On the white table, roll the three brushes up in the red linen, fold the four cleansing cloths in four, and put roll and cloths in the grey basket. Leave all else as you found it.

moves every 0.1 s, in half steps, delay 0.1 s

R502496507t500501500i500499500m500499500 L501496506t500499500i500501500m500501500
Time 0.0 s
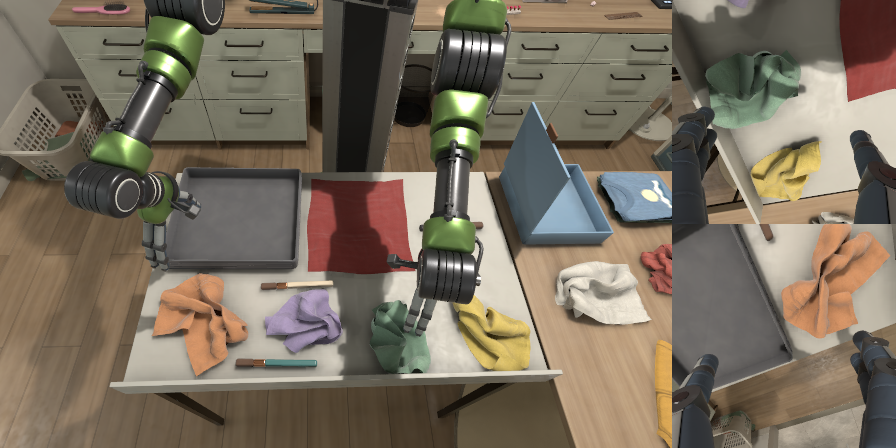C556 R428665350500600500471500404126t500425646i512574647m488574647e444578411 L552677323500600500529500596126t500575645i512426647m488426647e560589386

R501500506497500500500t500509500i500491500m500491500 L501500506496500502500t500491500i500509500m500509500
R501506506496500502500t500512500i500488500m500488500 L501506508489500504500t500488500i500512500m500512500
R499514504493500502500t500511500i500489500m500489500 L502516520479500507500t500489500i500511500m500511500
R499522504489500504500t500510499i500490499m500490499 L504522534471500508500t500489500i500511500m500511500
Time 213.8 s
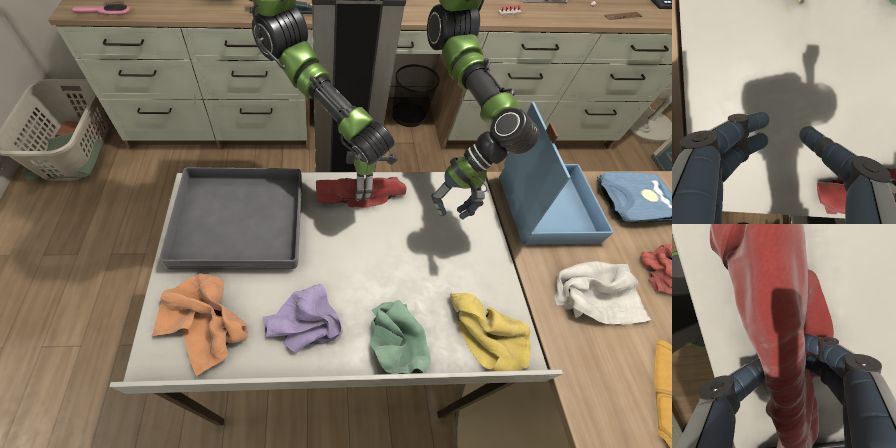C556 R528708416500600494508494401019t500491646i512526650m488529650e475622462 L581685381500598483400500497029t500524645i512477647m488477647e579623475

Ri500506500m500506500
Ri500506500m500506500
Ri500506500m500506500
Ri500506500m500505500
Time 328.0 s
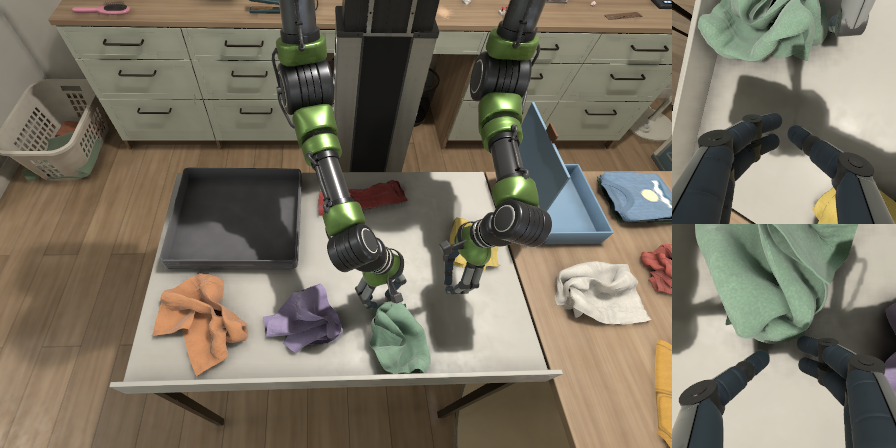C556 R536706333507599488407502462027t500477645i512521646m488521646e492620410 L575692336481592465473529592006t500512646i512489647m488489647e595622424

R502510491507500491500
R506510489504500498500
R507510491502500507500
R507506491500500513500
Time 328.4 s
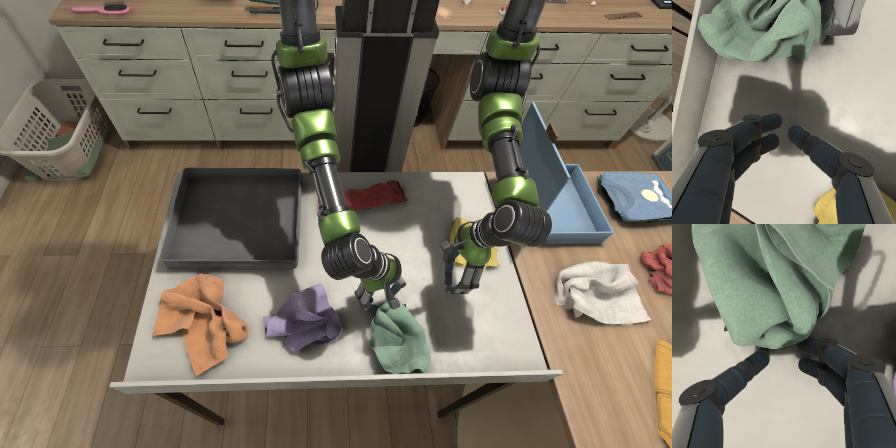C556 R536708332511599491407507463027t500477645i512521646m488521646e492619407 L575692335481592465473529592006t500512646i512489647m488489647e595622424

R507504495499500514500
R504500498500500510500
hold
hold
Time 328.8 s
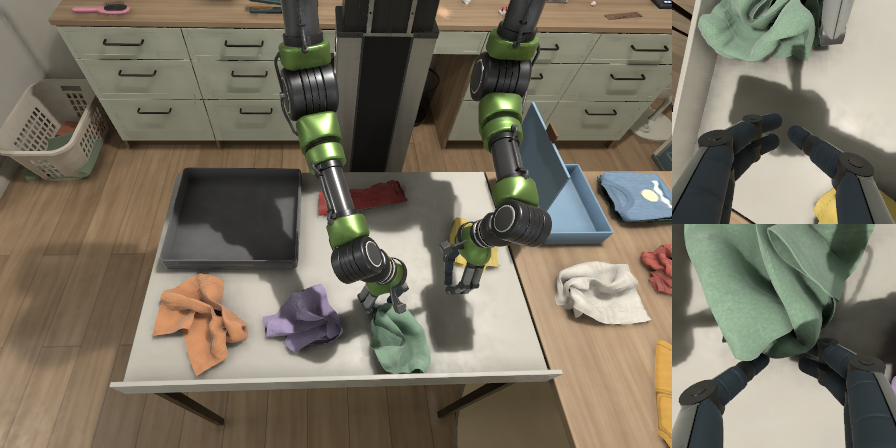C556 R537709330504600491407500463027t500477645i512521646m488521646e494618404 L575692335481592465473529592006t500512646i512489647m488489647e595622424

R499500502
hold
hold
R500500500
R500504500
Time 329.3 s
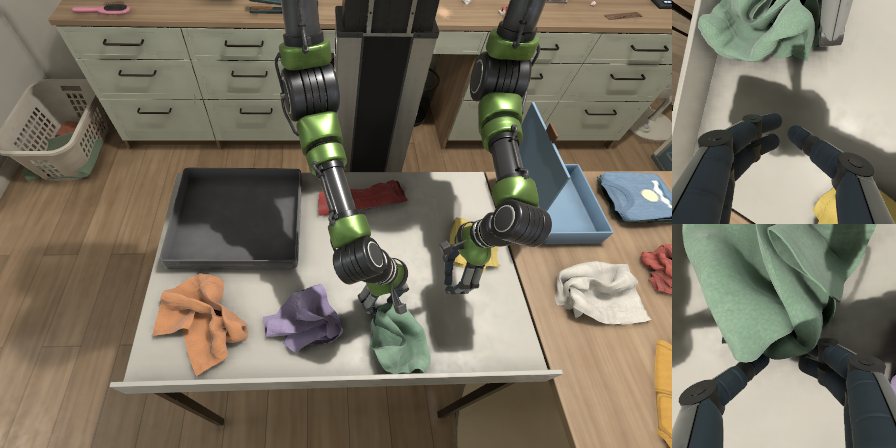C556 R537709330504600492407500463027t500477645i512521647m488521646e494618404 L575692335481592465473529592006t500512646i512489647m488489647e595622424

R500508500
R499508502
R499508502
hold
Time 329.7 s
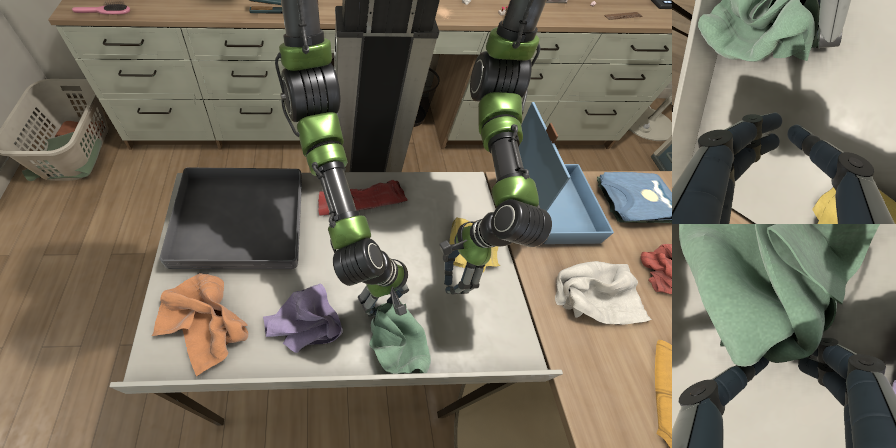C556 R537710330504600492407500463027t500477645i512521647m488521646e495618403 L575692336481592465473529592006t500512646i512489647m488489647e595622424

Rm500501501
hold
Rt500501500
hold
Rt500501501
Rm500501502
Rt500503500i500496500m500498501
R499506502t500505500i500495500m500496501
R499504502t500505500m500495500
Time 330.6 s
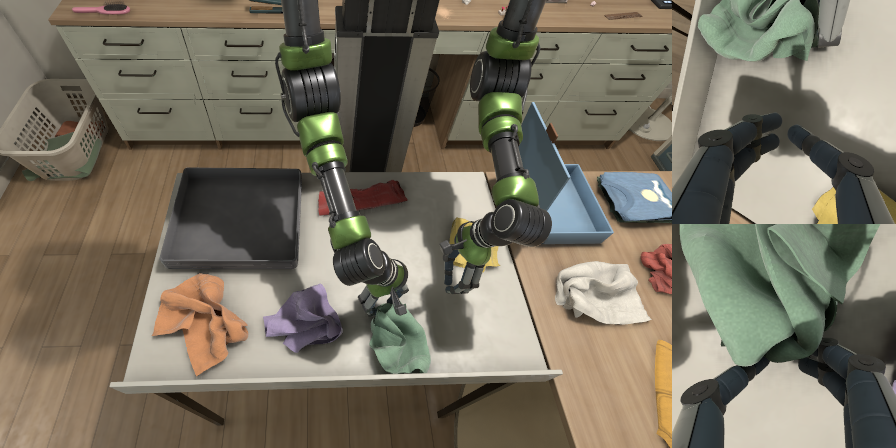C556 R537710330503600492407500463024t500479646i512520647m488521646e495617402 L575692336481592465473530592006t500512646i512489647m488489647e595622424

R500504503t500505500i500495500
Rt500505500i500495500m500495500
R501504506500500500500t500505500i500495500m500495500
R499502504t500505500i500495500
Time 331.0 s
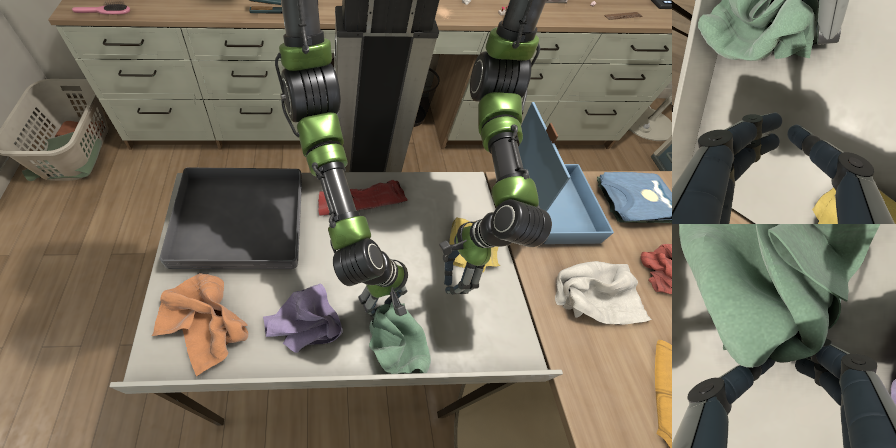C556 R537710330503600492407500463015t500484645i512515647m488517646e495618402 L575692335481592465473529592006t500512646i512489647m488489647e595622424

Rt500505500i500495500m500496500
R499504504t500505500i500495500m500496500
Rt500505500i500495500m500496500
Rt500505500i500494499m500496500
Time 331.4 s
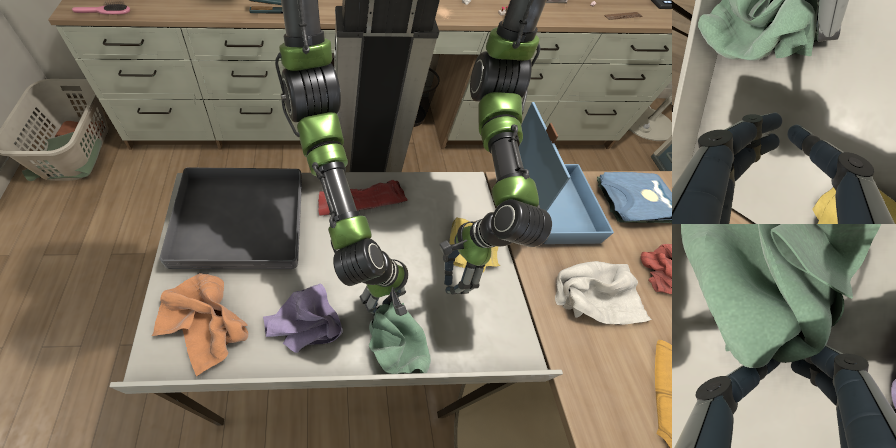C556 R537710330503600492407500463005t500490645i512510647m488513646e495618403 L575692336481592465473529592006t500512646i512489647m488489647e595622424

Rt500505500i500494499m500496500
Rt500503500i500493499m500496500
Rt500500499i500498499m500496500
R498506503t500499499m500496500
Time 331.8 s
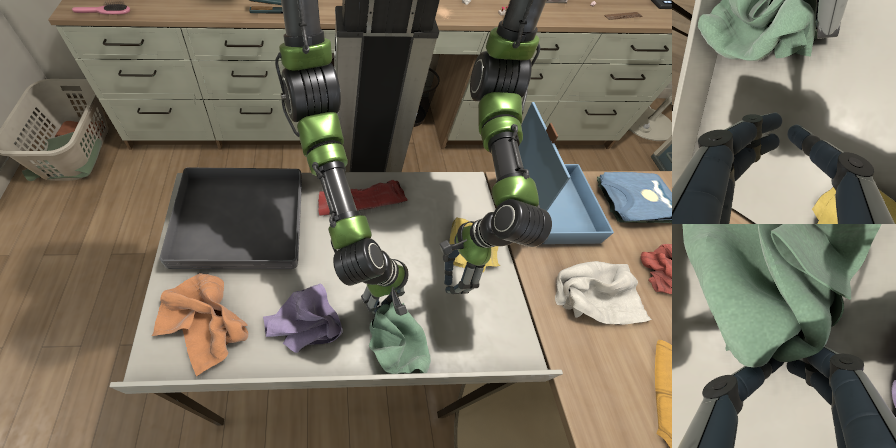C556 R537710330503600492407500463000t500493646i512508648m488509646e495618403 L575692336481592465473529592006t500512646i512489647m488489647e595622424

Rm500495500
hold
R499504504m500496500
Rm500501500
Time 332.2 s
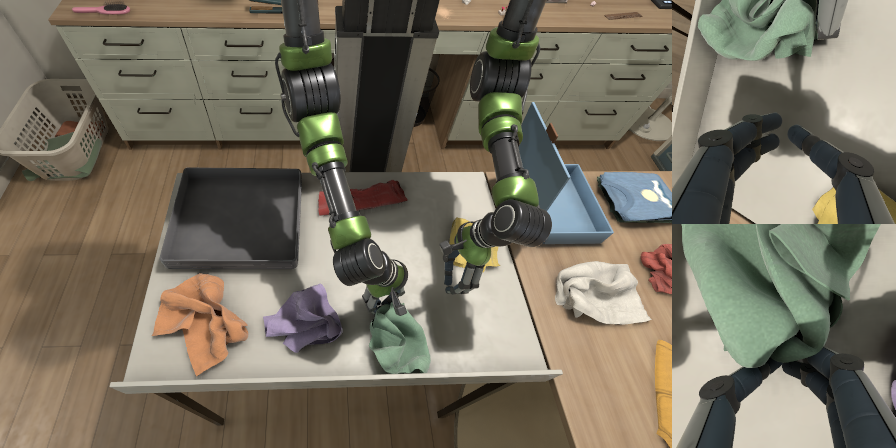C556 R537710330503600492407500463000t500492645i512507647m488504646e495618403 L575692335481592465473529592006t500512646i512489647m488489647e595622424

Rt500505498i500495498m500497499
Rt500511495i500490496m500493496
Rt500514493i500487494m500490495
hold
R500504503
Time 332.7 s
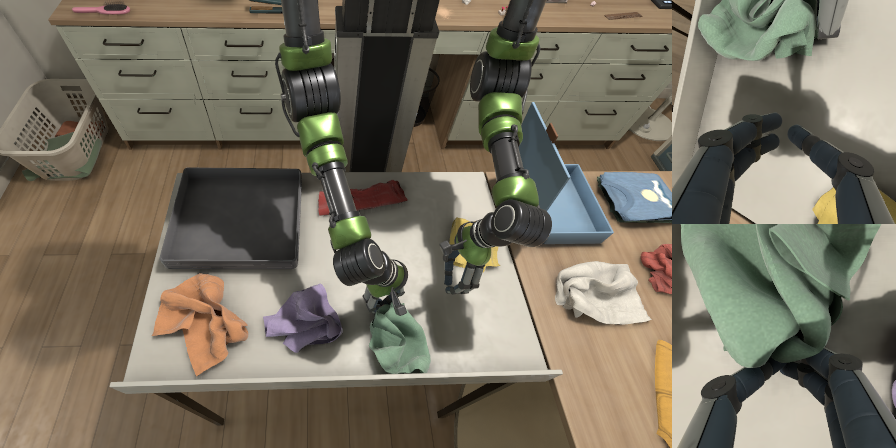C556 R537710330503600492407500463000t500495643i512505646m488502645e495618403 L575692335481592465473529592006t500512646i512489647m488489647e595622424

hold
R500504503
hold
hold
hold
Ri500492496
R500504503
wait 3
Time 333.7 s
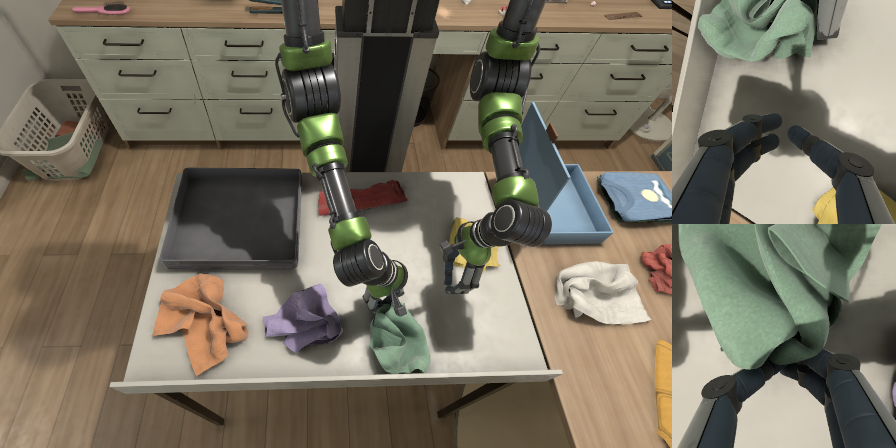C556 R537710330503600492407500463000t500496643i512502645m488501644e495617402 L575692336481592465473529592006t500512646i512489647m488489647e595622424

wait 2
R498502506500500497500
R495500509499500494500
R490498513502500488500
R488494516504498485500
R485492516504498482500
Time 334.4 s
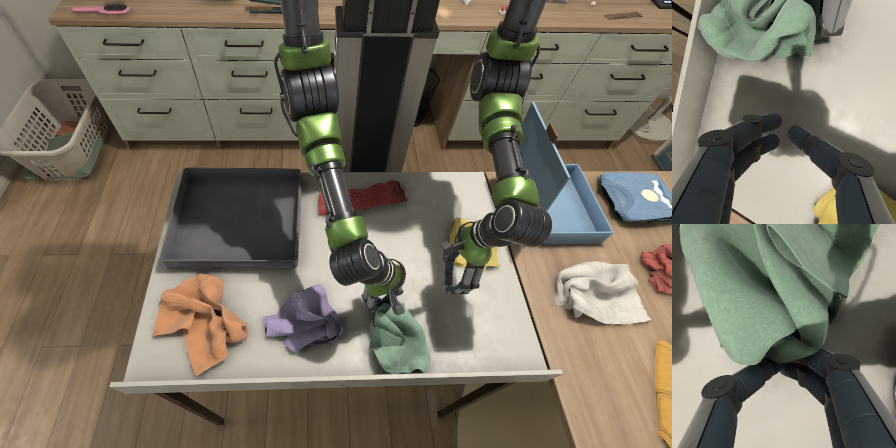C556 R536710331507599492407503462000t500496643i512502645m488501645e494618403 L575692335481592465473529592006t500512646i512489647m488489647e595622424

R484490513505500481500
R486492512503500480500
R487492510505500478500
R486494512505500478500
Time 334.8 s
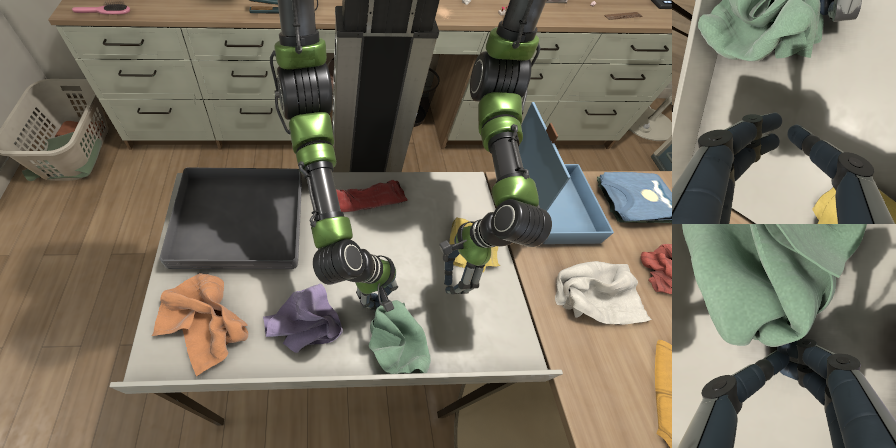C556 R534709333519598495409516462000t500496643i512502645m488502645e491619405 L575692336481592465473529592006t500512646i512489647m488489647e595622424

R485494509506500479500
R485494509505500481500
R487494507505500481500t500507497i500494498m500494498
R488496506505502481500t500501500i500499500m500499500
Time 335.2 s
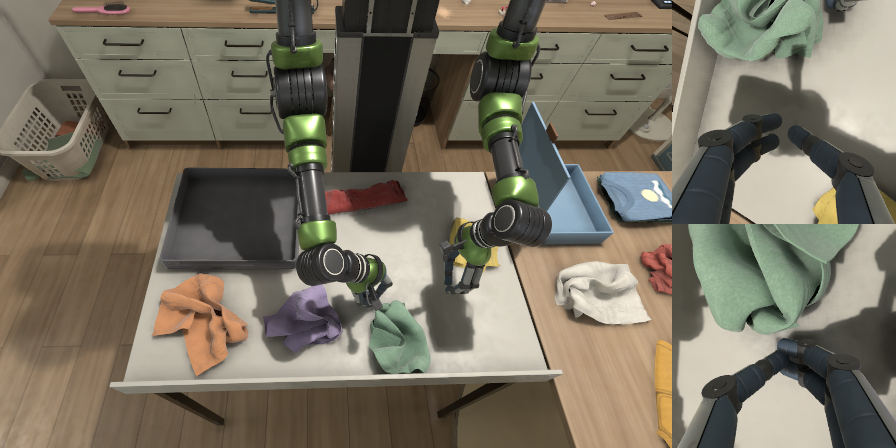C556 R532708334530595498411527463000t500496643i512503645m488502645e489619405 L575692335481592465473529592006t500512646i512489647m488489647e595622424

R489496504506502482500t500497501i500502501m500501501
R492498504504502485500t500498501i500501500
R493498502503500490500
hold
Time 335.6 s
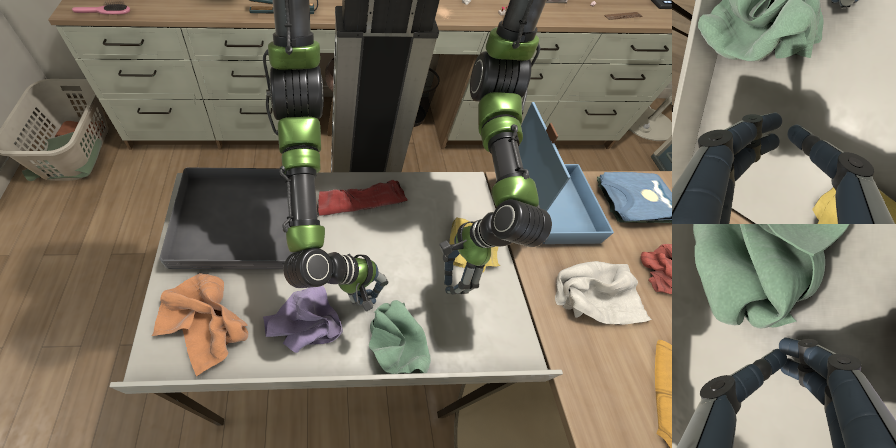C556 R531708335538593500414536465000t500494644i512504646m488503646e488618403 L575692335481592465473529592006t500512646i512489647m488489647e595622424

hold
Rt500501500i500499500m500499500
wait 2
R498490499495496503500t500499500i500501500m500501500
R497480498488492508500t500494500i500506500m500507500
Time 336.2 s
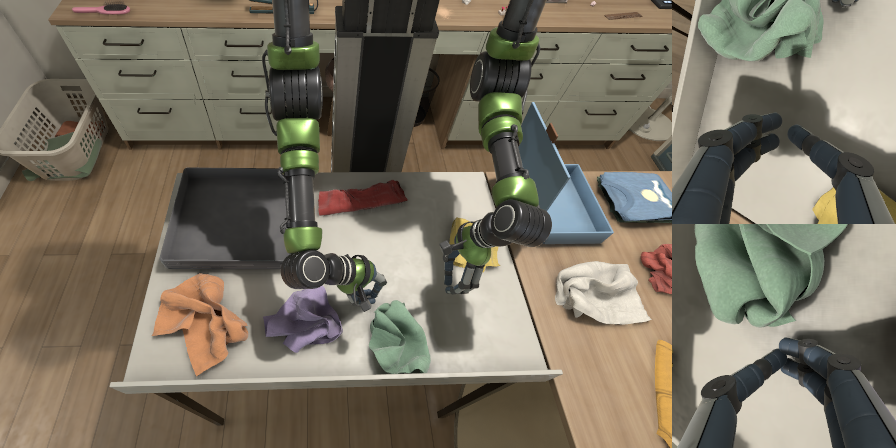C556 R531707335539592501414537464000t500494644i512504646m488503646e488618402 L575692335481592465473529592006t500512646i512489647m488489647e595622424

R494468495480488512500t500488501i500513501m500512500
R491458493475484516500t500487501i500514500m500515500
R490456490472480519500i500510501
R493458487471476520500i500505500
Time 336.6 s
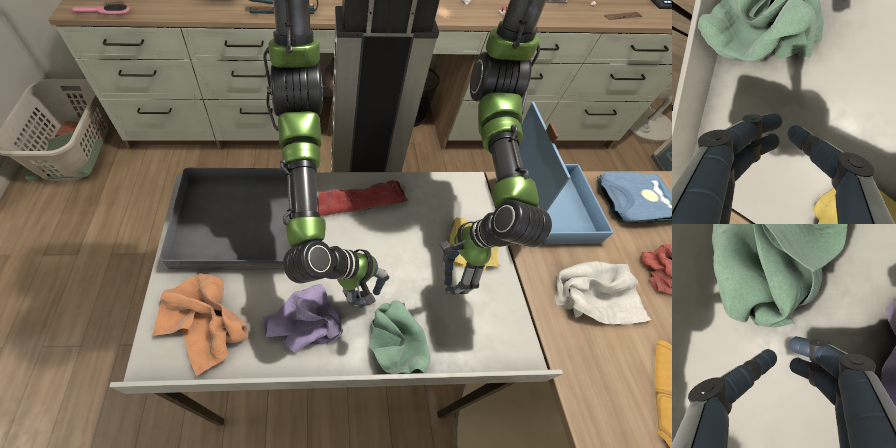C556 R529703333533594493415527455015t500483645i512516646m488515646e488619407 L575692335481592465473529592006t500512646i512489647m488489647e595622424

R495466483474474520500
R498472480475472521500
R501480480478470521500
R502484478480470522500
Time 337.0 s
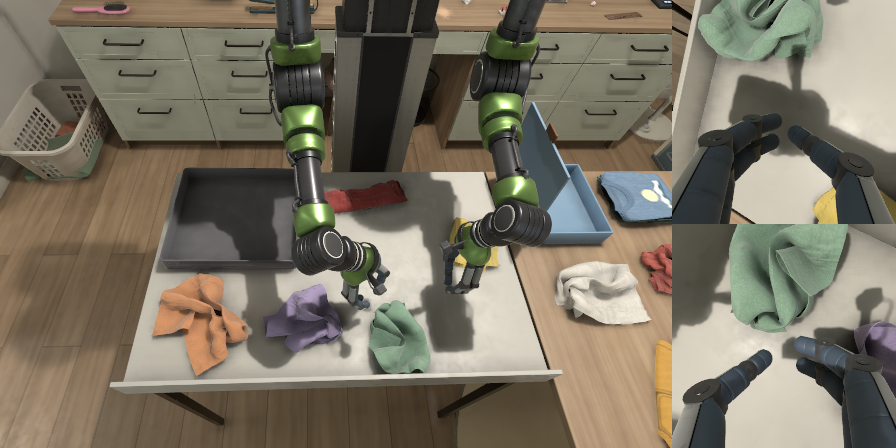C556 R528697330524596483420509440022t500480645i512519646m488519646e488620411 L575692336481592465473529592006t500512646i512489647m488489647e595622424

R504486475481468521500
R504486472481468521500
R504488472482468519500
R502490471484468520500
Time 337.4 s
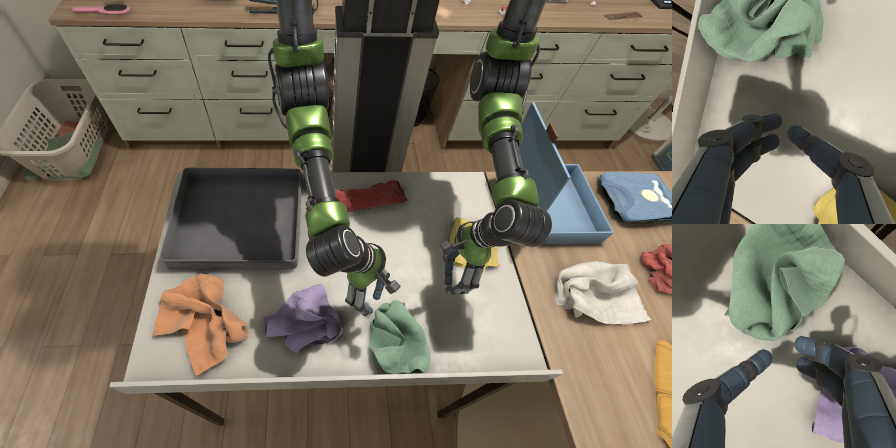C556 R529695326516596476432493427022t500480645i512519646m488519646e490620409 L575692335481592465473529592006t500512646i512489647m488489647e595622424

R502492471484466520500
R504492470485466522500
R504494470487466520500
R504496470488466521500
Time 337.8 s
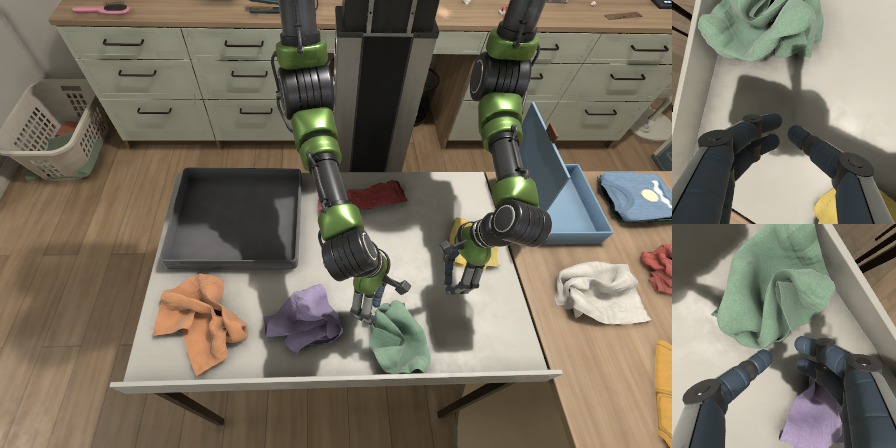C556 R529694321510595470449479417022t500480645i512519646m488519646e492618405 L575692335481592465473529592006t500512646i512489647m488489647e595622424

R505498468488464521500
R505502468490464523500
R506508469493464522500
R505516471495466522500
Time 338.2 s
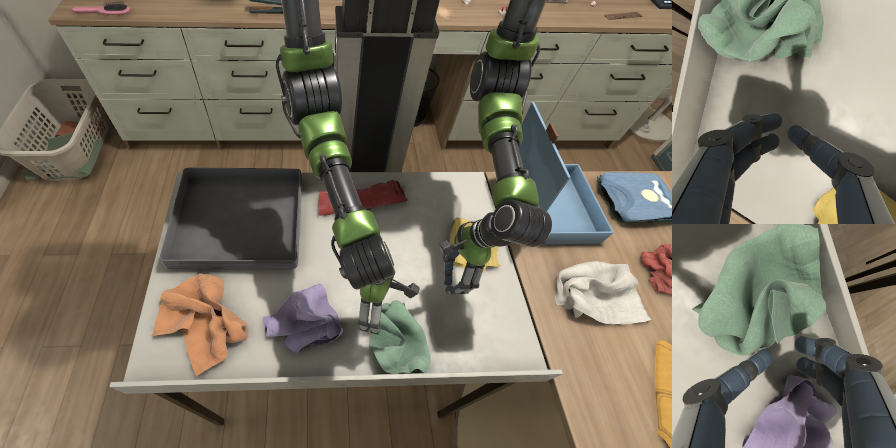C556 R530694314505594466472468409022t500480645i512519646m488519646e496616398 L575692335481592465473529592006t500512646i512489647m488489647e595622424

R507524472497466520500
R506526474498470519500
R505522478498476516500
R503516487498482512500
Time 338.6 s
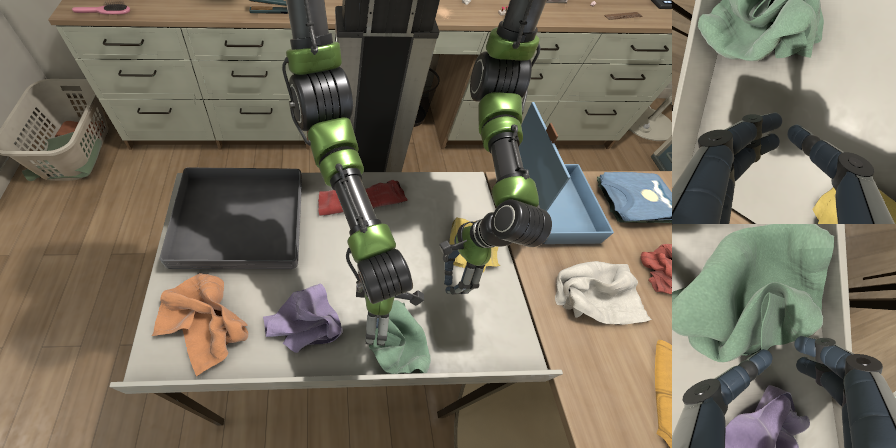C556 R531698310501594465490465407022t500480645i512519646m488519646e500612392 L575692335481592465473529592006t500512646i512489647m488489647e595622424

R502510494
hold
hold
R499498502
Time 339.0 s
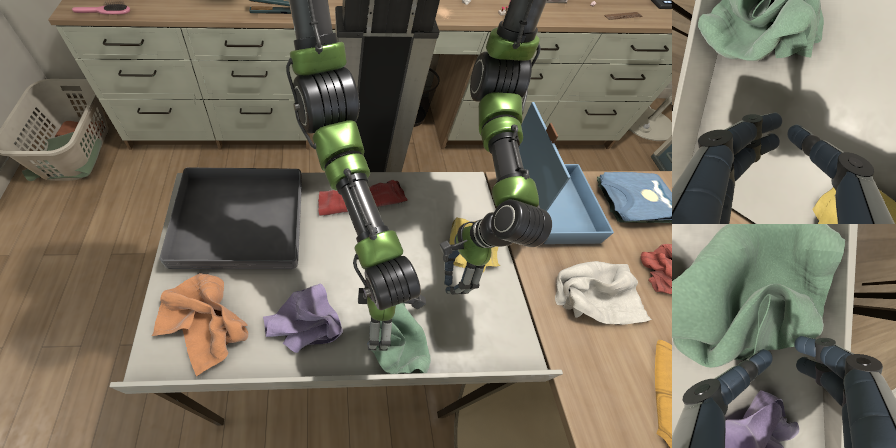C556 R531700309500593464497464407022t500480645i512519646m488519646e502610388 L575692336481592465473529592006t500512646i512489647m488489647e595622424

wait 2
R500502500502500501500
R501506498
R501512496
R501518496502500501500
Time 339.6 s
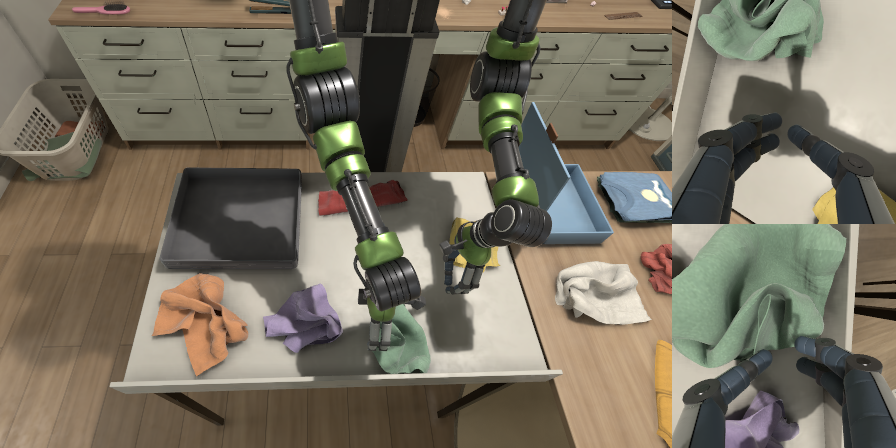C556 R531700308499594465497465406022t500480645i512519646m488519646e503609387 L575692335481592465473529592006t500512646i512489647m488489647e595622424

R501522498
R500522500
R500522503
R499518502
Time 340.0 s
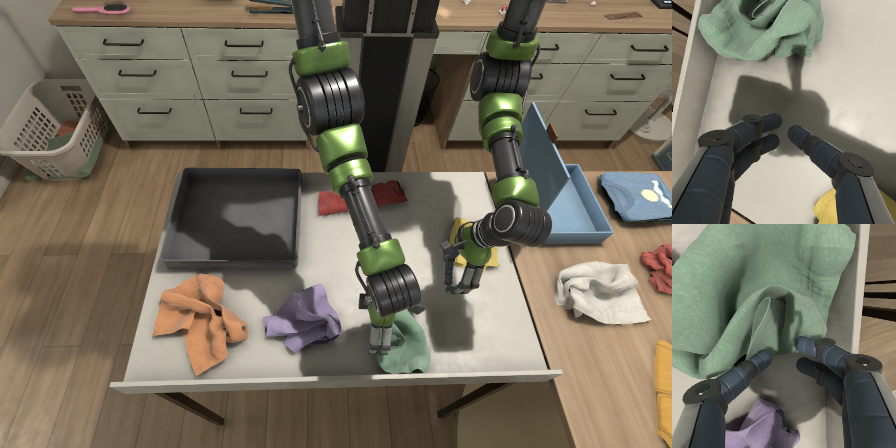C556 R531704308499594466498466406022t500480645i512519646m488519646e504606382 L575692335481592465473529592006t500512646i512489647m488489647e595622424

R499514504
R499510504
R499506504
hold
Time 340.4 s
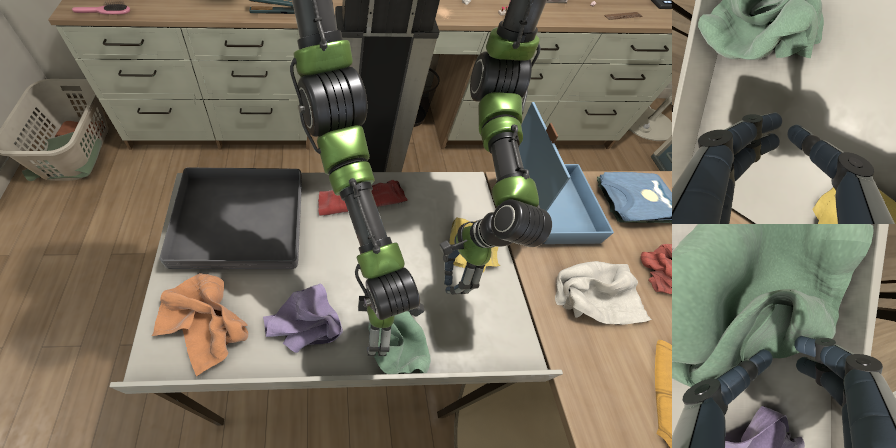C556 R531707308499594466498466406022t500480645i512519646m488519646e505605381 L575692335481592465473529592006t500512646i512489647m488489647e595622424

hold
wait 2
R499502502501498498500
R500508500
R500510500
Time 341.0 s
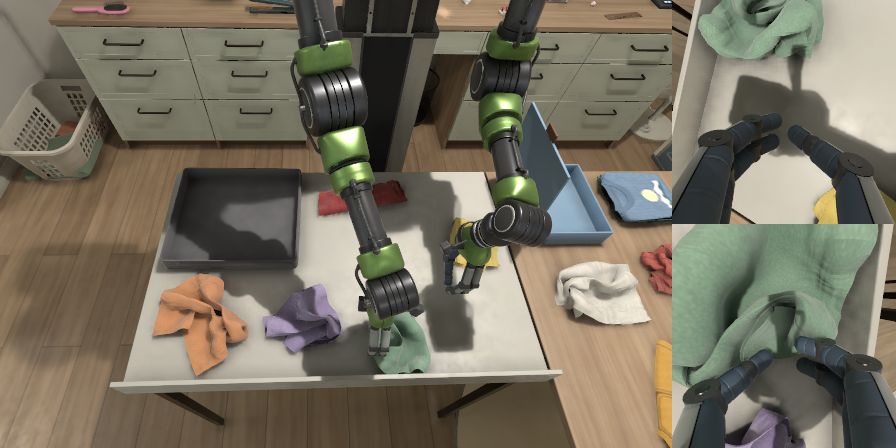C556 R531708308499594466498466406022t500480645i512519646m488519646e505604379 L575692336481592465473529592006t500512646i512489647m488489647e595622424

R499508502
Rt500499501
hold
Rt500497502
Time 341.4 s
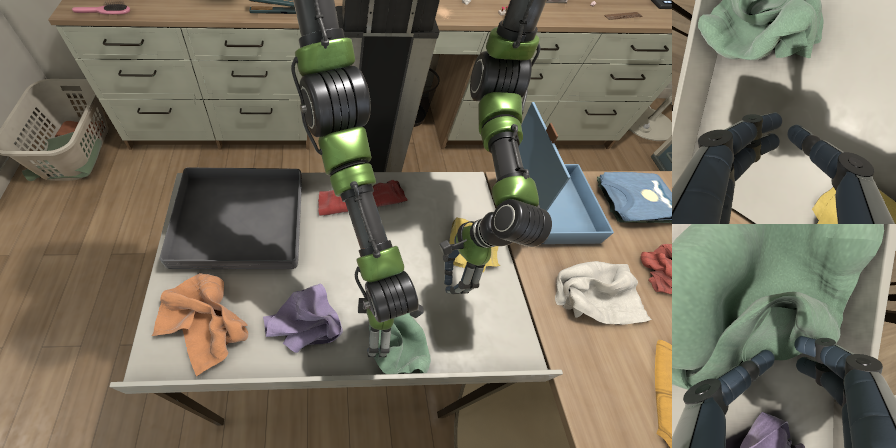C556 R532708307500594466498466406020t500482644i512519646m488519646e506603378 L575692336481592465473529592006t500512646i512489647m488489647e595622424

Rt500496502
hold
Rt500495502
hold
Rt500494502 L499498502
Rt500503501i500495500m500496500
hold
Rt500504500m500496500
